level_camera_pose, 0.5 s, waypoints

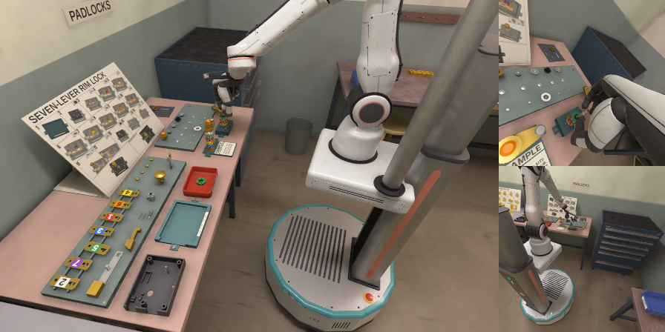R -88 531 952, 0 100 0, -40 0 92, 16, tips 25 40 154, 25 93 156, 9 62 105, -14 57 94, -30 56 85. Base. Camera 1443, 2 65 76, 100 -3 0
R478633488500600500460500592016t500500500i500500500m500500500r500500500l500500500 B500500500

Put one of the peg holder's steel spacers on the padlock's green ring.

R477623488500600500460500592016
